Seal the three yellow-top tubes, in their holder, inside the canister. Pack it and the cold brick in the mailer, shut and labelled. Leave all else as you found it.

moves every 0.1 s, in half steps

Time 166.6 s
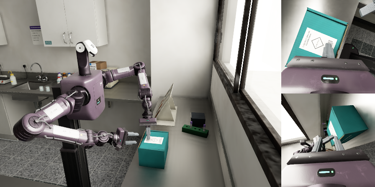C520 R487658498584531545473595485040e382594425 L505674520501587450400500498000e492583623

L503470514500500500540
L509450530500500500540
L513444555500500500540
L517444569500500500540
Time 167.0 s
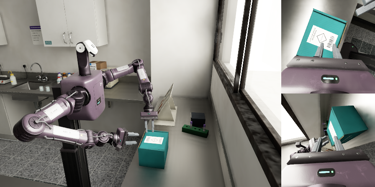C520 R488658498584531545473595485040e382594425 L508664528502587450400500497036e490578630

L521444571498500500531
L521444571e465472556
L521446569
L517452561
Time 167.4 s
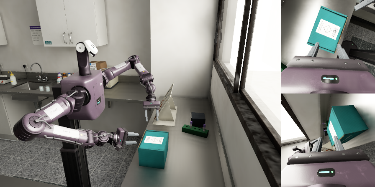C520 R487658498584531545473595485040e382594425 L512652544502586449400500497060e482573644

L512462549
L506476532
L503490514
hold
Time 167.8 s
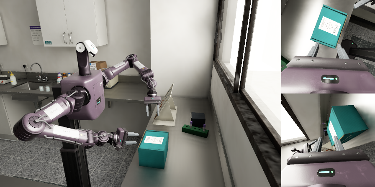C520 R487658498584531545473595485040e382594425 L514648549501586449400500498060e478571650

hold
hold
hold
R496498502
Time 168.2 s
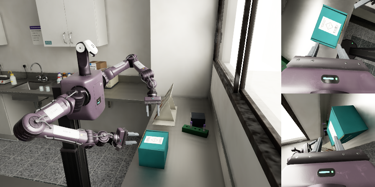C520 R487658498584531545473595485040e382594425 L514648549501586450400500498060e478571650

R496498502
hold
hold
hold
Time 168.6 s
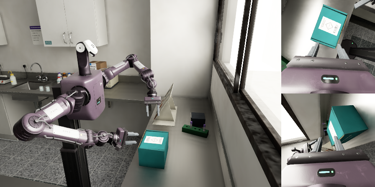C520 R487657498584531545473595485040e382594425 L514648549501586450400500498060e478571650

hold
hold
hold
hold
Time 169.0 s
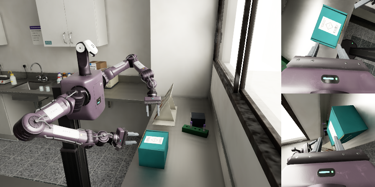C520 R487657498584531545473595485040e382594425 L514648549501586450400500498060e478571649

done
